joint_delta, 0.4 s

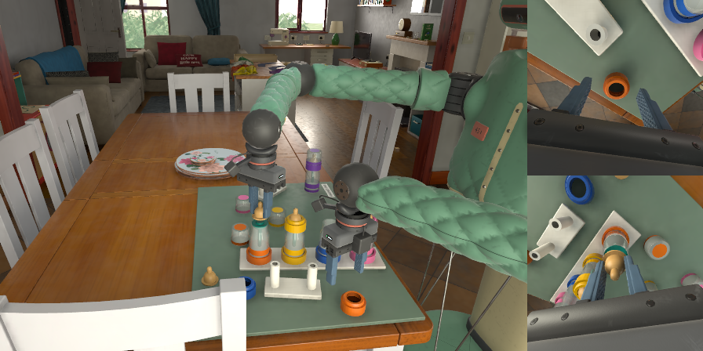R joints 94 20 -95 90 -87 86 27, 809 62 936, 1 0 -100, 68 -73 0, 28. L joints 87 57 -93 121 -95 86 -5, 655 247 872, 0 -1 -100, -94 -35 0, 69. Torso joints 591. Base. Camera 958 870 1393, -17 -90 -40, -98 18 1

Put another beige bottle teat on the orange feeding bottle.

R499500501499501499491496 L485526481516475479623500 B500500500
